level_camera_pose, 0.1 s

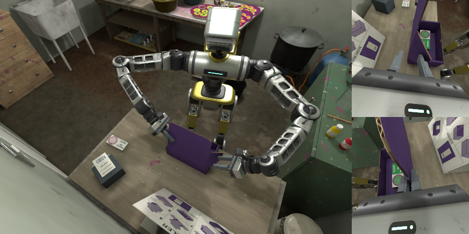R -52 773 448, 63 61 -47, -49 -15 -86, 7. L 153 772 320, -73 60 33, 52 16 84, 38. Base. Camera 969, -4 80 60, 100 5 0
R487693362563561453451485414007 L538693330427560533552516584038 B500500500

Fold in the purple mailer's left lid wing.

R487693361562561451448485416000 L535693335428561533552516584049
